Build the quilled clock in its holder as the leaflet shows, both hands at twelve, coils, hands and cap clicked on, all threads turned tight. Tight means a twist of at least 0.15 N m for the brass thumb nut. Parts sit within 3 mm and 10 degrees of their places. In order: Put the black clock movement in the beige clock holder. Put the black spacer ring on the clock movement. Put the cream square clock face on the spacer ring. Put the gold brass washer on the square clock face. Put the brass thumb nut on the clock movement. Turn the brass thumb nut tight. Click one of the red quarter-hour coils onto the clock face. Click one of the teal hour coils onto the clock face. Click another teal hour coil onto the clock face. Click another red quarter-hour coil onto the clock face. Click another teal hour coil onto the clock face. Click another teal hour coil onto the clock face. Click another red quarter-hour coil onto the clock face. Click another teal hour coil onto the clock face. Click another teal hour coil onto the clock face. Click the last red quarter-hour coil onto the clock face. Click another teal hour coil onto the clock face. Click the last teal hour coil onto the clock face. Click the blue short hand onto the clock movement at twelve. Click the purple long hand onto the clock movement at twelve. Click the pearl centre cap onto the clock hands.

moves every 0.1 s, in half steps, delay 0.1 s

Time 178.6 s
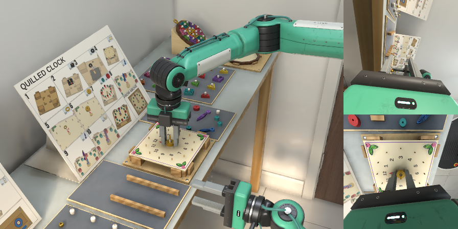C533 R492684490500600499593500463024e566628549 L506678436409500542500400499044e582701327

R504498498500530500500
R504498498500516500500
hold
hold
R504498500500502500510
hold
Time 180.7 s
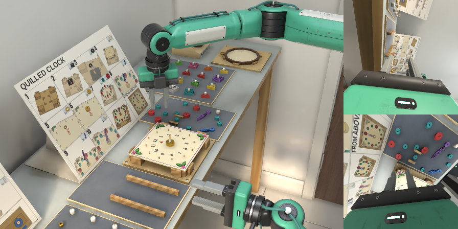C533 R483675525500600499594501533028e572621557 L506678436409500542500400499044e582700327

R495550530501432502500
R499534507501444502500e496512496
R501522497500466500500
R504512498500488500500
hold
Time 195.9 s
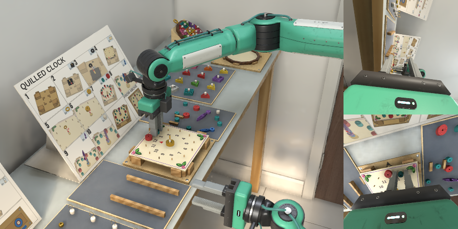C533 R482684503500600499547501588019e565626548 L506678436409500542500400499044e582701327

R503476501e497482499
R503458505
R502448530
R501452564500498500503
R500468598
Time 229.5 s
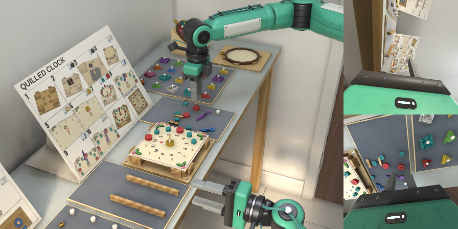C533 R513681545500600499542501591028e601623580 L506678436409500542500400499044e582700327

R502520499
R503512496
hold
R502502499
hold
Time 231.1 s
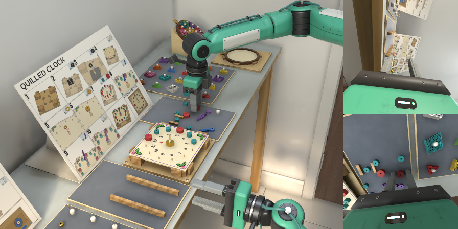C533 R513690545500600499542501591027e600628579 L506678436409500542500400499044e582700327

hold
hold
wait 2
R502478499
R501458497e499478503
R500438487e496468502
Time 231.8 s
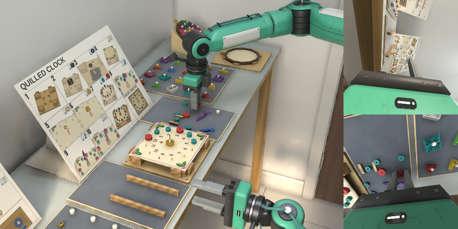C533 R513686545499600499542501591020e600625580 L506678436409500542500400499044e582701327

R499428471
R496436437500498500500
R491458406
R490478389500498500500
R490492385500498500500e443496461
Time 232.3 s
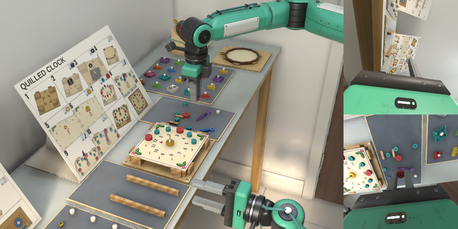C533 R511672525499600499541501591020e591620575 L506678436409500542500400499044e582701327

R490498382500498500500e440496456
R491498384500498500500e437502449
R490500382500498500500e436504443
R489502387498496501500e438506439
R491512402e447508444
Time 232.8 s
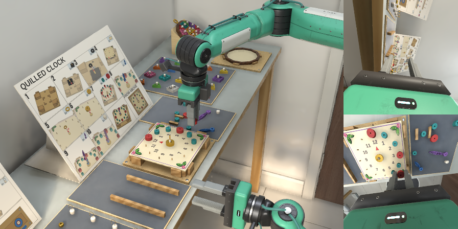C533 R508673493500600500539501592020e574620560 L506678436409500542500400499044e582701327

R496524424
R499528458498498501500
R502528486
R503520501
R501512502
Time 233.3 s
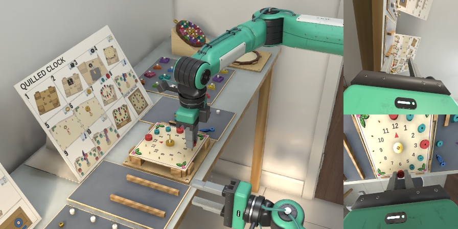C533 R507680482500600499538501593020e569624554 L506678436409500542500400499044e582701327

R503506501
R503502501
R503500501
hold
hold
R502502499
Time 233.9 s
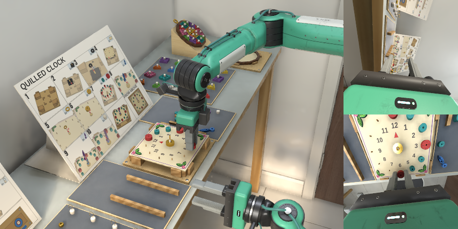C533 R507681482500600499538501593020e569625554 L506678436409500542500400499044e582701327

R503506501502500499500
R503508501
R500506500
R500504500
hold
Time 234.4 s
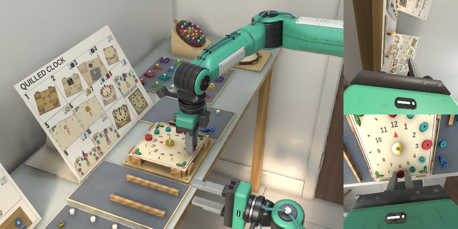C533 R507683482500600499538500593020e569626553 L506678436409500542500400499044e582701327

hold
hold
R503508501
R503518501
R503518501
R502518499
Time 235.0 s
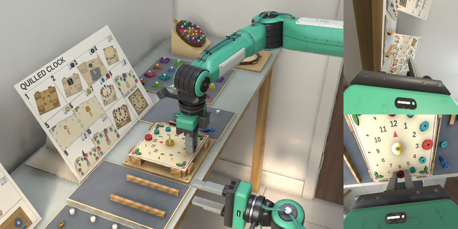C533 R507684482500600499538501593020e569627553 L507678436409500542500400499044e582701327

R502508499
R503498501
R503494501
R502492499
R502492499
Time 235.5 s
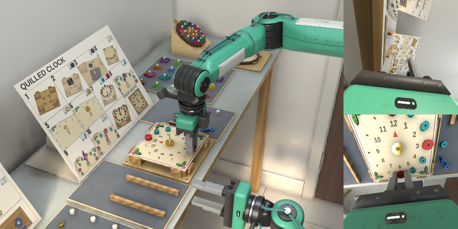C533 R507684482500600499538501593020e569627553 L506678436409500542500400499044e582701327

hold
hold
hold
R502500499
R502502499
hold
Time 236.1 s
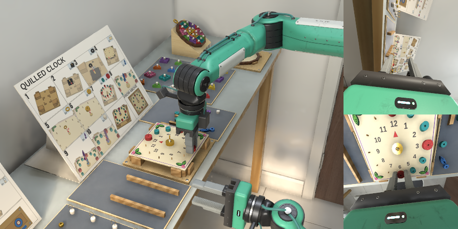C533 R507684482500600500538500593020e569627553 L506678436409500542500400499044e582701327

R502500499500500500510
R503500501500500500506
hold
hold
R502494499
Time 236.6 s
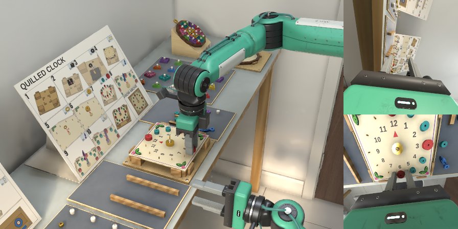C533 R507684482500600500538500593026e569627553 L506678436409500542500400499044e582701327

R502476499
R502458504498496501500
R502450521498484501500e510470515
R502452544500470500496
R499466574503450501500
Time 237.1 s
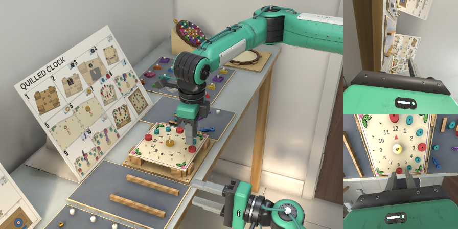C533 R507674487500600499526501597022e571621556 L506678436409500542500400499044e582700327

R499484597502434499500
R500496607500428500500
R500508603500426500500
R502530580500424500500e532510529
R501550547500428500500e519516515
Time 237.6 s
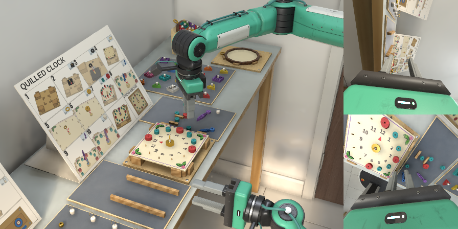C533 R506675513500600499459501591022e583621568 L506678436409500542500400499044e582700327

R500546522503436501500
R501534506503448501500
R502520499500470500500
R502512499500490500500
R502506499
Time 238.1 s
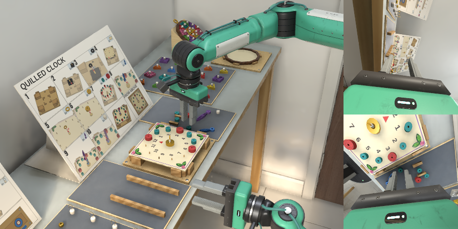C533 R506684516500600499427500569022e584624569 L506678436409500542500400499044e582701327

R502502499
hold
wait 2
R502512499498498501500
R501524497
R502522499
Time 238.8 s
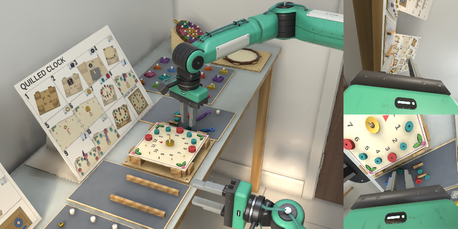C533 R506687516500600499427501568022e584626569 L506678436409500542500400499044e582701327

R502514499
hold
R502502499
R502500499500500500478
hold
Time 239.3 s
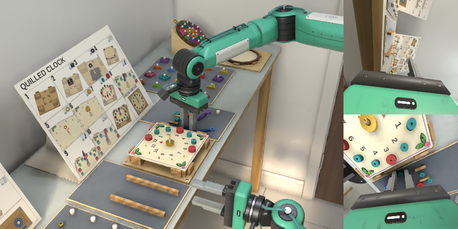C533 R506690516499600499427500568020e584628568 L506678436409500542500400499044e582701327

hold
hold
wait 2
R503486501
R503472501
R502464499
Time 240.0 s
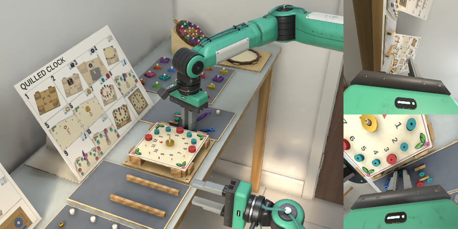C533 R506687516499600499427501568014e584626569 L506678436409500542500400499044e582701327

R502460495500502500500
R499446480500512500500e487470493
R496434460500522500500
R492450426500534500500
R490472395500546500500
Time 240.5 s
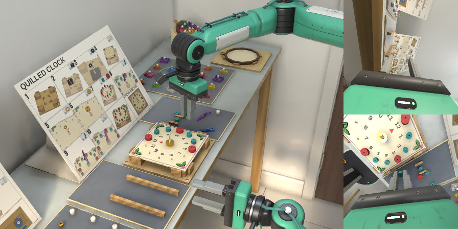C533 R505674506499600499439501579014e579620565 L506678436409500542500400499044e582701327

R486488382500550500500e436498434
R487498384500550500500e438498430
R490512398500550500500e447504433
R493524419498550501500
R497530454498546501500
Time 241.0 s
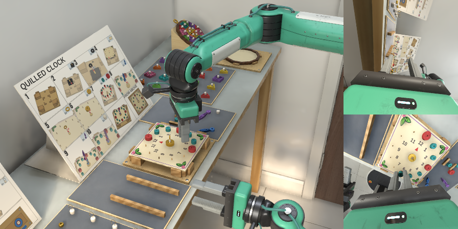C533 R502675477500600499484501599014e564621548 L506678436409500542500400499044e582701327

R500528487500536500500
R503522501500520500500
R503512501498508501500
R503504501
R503502501
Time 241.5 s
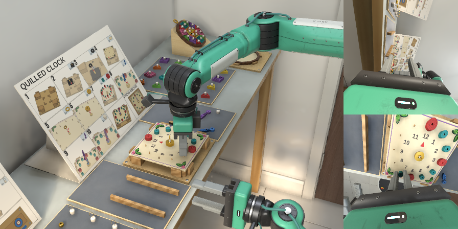C533 R501681475500600499502501600014e564624546 L506678436409500542500400499044e582701327

hold
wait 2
R503500501
R503504501
R503508501
R501508502
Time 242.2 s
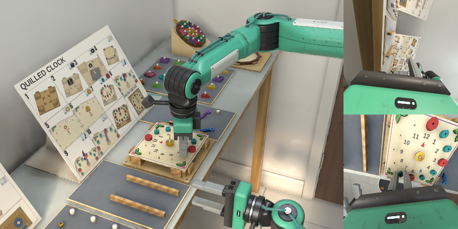C533 R501682475500600499502501600014e564625546 L506678436409500542500400499044e582701327

R503504501
hold
hold
R500510500
R500520500
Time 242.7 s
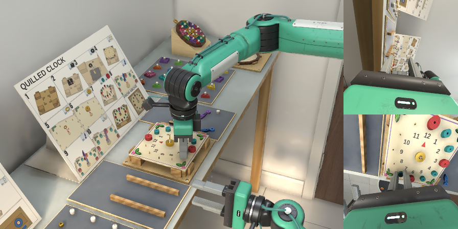C533 R502683475500600499502501600014e564626546 L506678436409500542500400499044e582701327

R500520500
R500520500
R501508502
R503496501
R503492501
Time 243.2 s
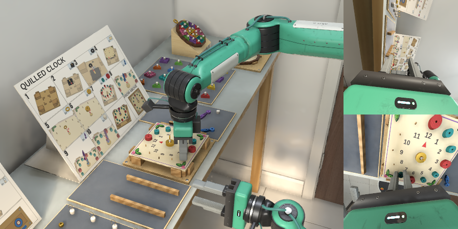C533 R501684475500600499502501600013e564626546 L506678436409500542500400499044e582701327

R502490499501500502500
hold
hold
hold
R503500501
R503502501
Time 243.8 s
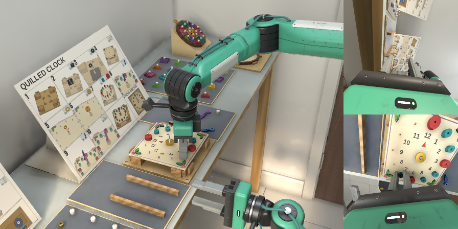C533 R501684475500600499502501600013e564626546 L506678436409500542500400499044e582701327

R502502499
R500500500500500500510
R501498502500500500506
R503494501
R503476501
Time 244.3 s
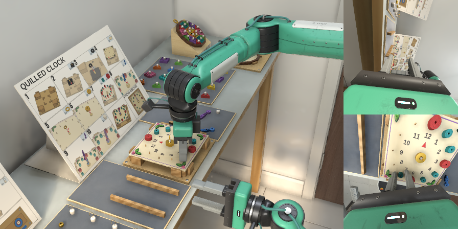C533 R501684475500600499502501600019e564626546 L506678436409500542500400499044e582701327

R502456504
R504448525500502500500e508470516
R506454553500504500503e521470534
R506470584500508500500e536486549
R508486606500512500500e547496559
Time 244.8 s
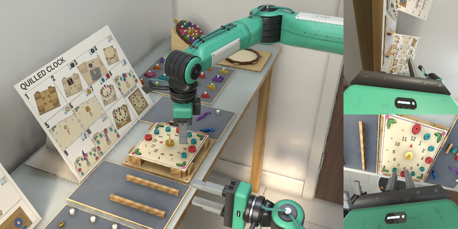C533 R502673487500600499505501600022e568620553 L506678436409500542500400499044e582701327

R508494615500516500500e553494561
R508496615500516500500
R506496615500516500500
R508498615500516500500
R508500615499516498500
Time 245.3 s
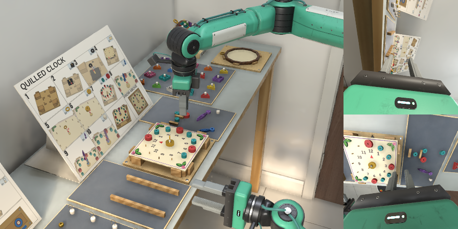C533 R503672519499600499520501598022e583620569 L506678436409500542500400499044e581701327

R507498613500516500500e544494534
R506500611500516500500
R507506608500516500500
R507532586500516500500
R504550558502516499500
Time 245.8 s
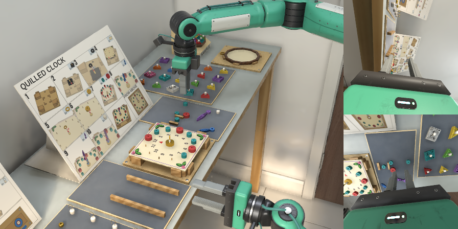C533 R504676548500600498535502594022e594621576 L506678436409500542500400499044e582701327

R502548526502512499500
R500534504501508502500
R501522497
R502510499
R502504499
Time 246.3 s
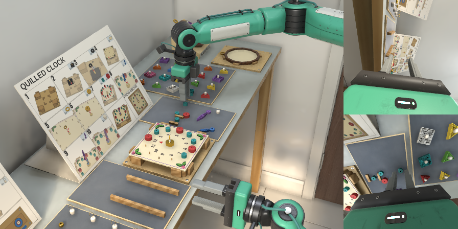C533 R504685552499600498541502591022e595625577 L506678436409500542500400499044e582701327

R502502499
hold
hold
hold
R501512497e494500496
R501524497502502499500
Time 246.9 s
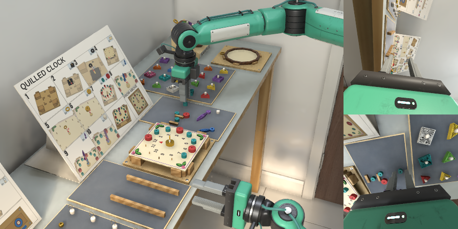C533 R504686552499600499541502591022e595625576 L506678436409500542500400499044e582701327

R501520497
R501514497
R502506499
R502502499
R502498499501500502478
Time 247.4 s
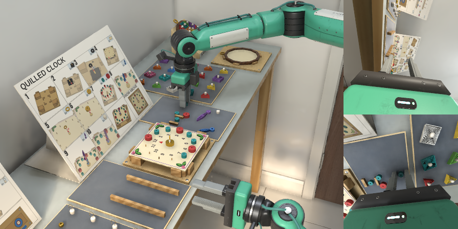C533 R504690552500600499542501591022e594627576 L506678436409500542500400499044e582701327

hold
hold
hold
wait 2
R502480499
R501458497
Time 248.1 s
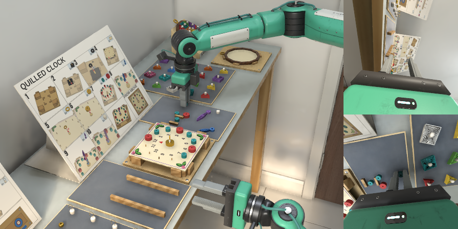C533 R504690552499600500542501591013e595626576 L506678436409500542500400499044e582701327

R500434487
R497426468
R493438432e472468485
R489460401 Le498500501
R485478385
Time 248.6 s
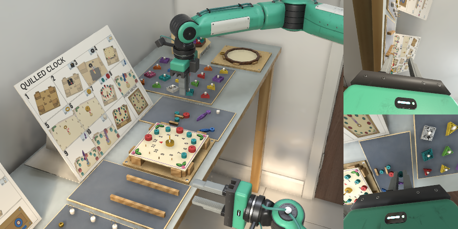C533 R503674541499600500542501591013e589619573 L506678436409500542500400499044e582701327

R483492381
R485500380
R484498378
R484498378
R484498378e441500435
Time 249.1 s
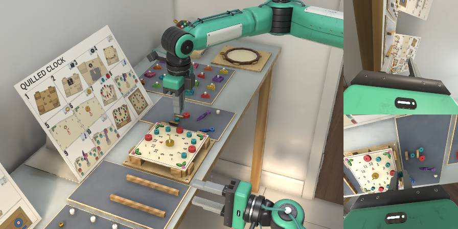C533 R498673507500600500542500591013e573620559 L506678436409500542500400499044e582701327

R484500378e443500430
R486502382e446502427
R487512397
R491524419
R496528455
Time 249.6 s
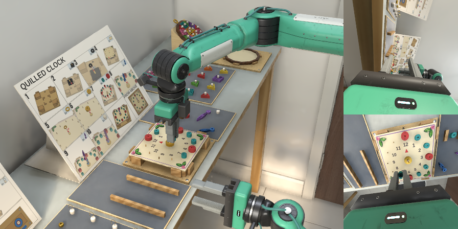C533 R494675476500600500542500591013e560621541 L506678436409500542500400499044e582701327

R501528488498500501500
R503520501
R502512504
R503506501
hold
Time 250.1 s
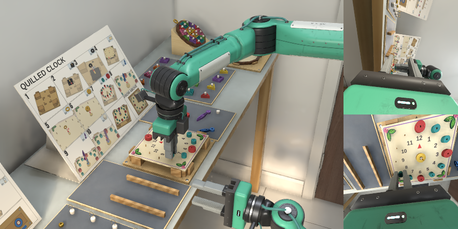C533 R493681472500600499542501591013e560625539 L506678436409500542500400499044e582701327

R503500501
hold
hold
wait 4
R504498503
hold
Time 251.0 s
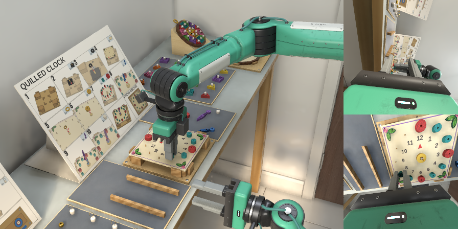C533 R493681472500600499542501591013e560625540 L506678436409500542500400499044e582701327

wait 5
R501500502
R501502502
R502506499
R502508499
R503504501
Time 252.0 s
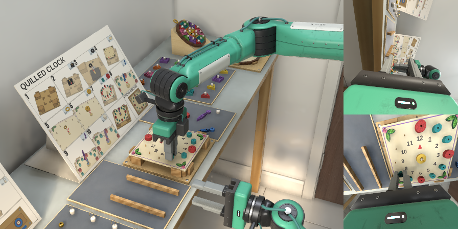C533 R493683472500600499542501591013e560626539 L506678436409500542500400499044e582701327

hold
hold
R503510501
R503520501
R503518501
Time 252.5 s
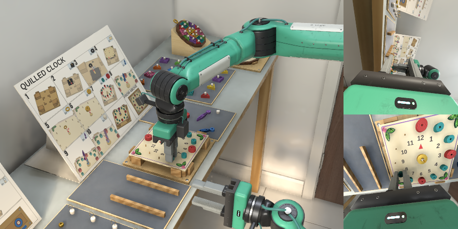C533 R493684473499600499542501591013e560626539 L506678436409500542500400499044e582700327

hold
R501508502
R501498502e496492497
R501494502
hold
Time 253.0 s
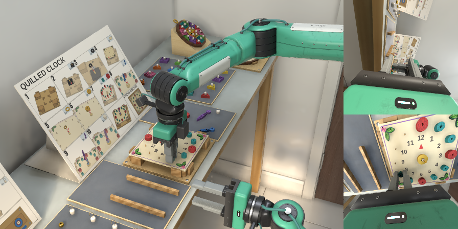C533 R493684473500600499542501591013e560626539 L506678436409500542500400499044e582701327

R503492501
hold
hold
hold
R502500499
R502502499
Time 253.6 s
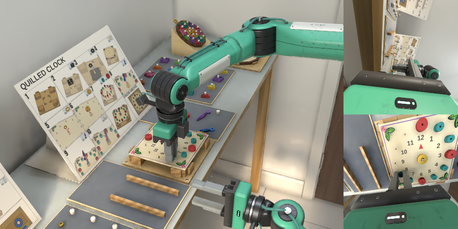C533 R493683473500600499542501591013e560625540 L506678436409500542500400499044e582701327

hold
R501498502500500500510
R501498502500500500506
hold
hold
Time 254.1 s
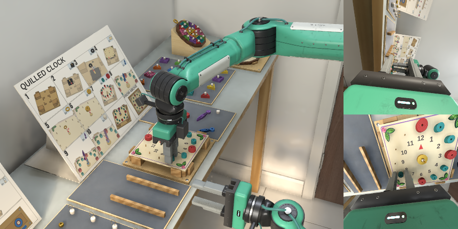C533 R493684473500600499542501591019e560625539 L506678436409500542500400499044e582701327

R503494501
R503476501
R504458504
R508450525500494500500
R512452552500484500509
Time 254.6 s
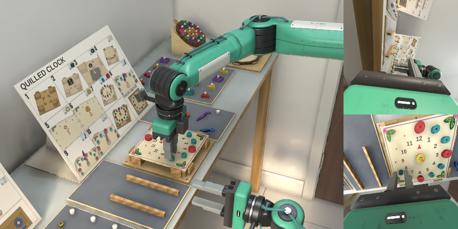C533 R494678474500600499541501591019e560622541 L506678436409500542500400499044e582701327

R518468581500472500500
R524486602500462500500e548488570
R525496613500456500500
R524496615500454500500
R523498614502454499500
